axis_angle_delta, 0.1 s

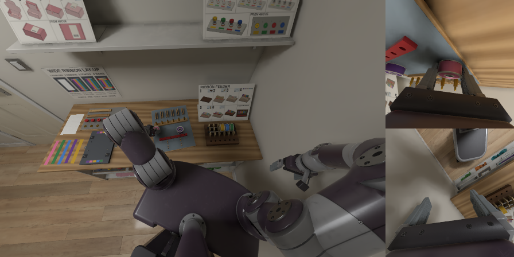R 276 -318 308, 0 0 -100, 0 100 0, 94. L 382 484 29, 64 -7 -77, 10 100 -1, 54. Base. Head 21 59. Camera 4 26 913, 48 18 -86, 36 -93 0

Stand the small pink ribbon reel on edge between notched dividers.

right position: 0.0 0.0 0.0
left position: 0.2 -0.4 2.3; rotation: -0.57 0.51 0.64 1.6; gripper: 4.5
base: 0.0 0.0 0.0
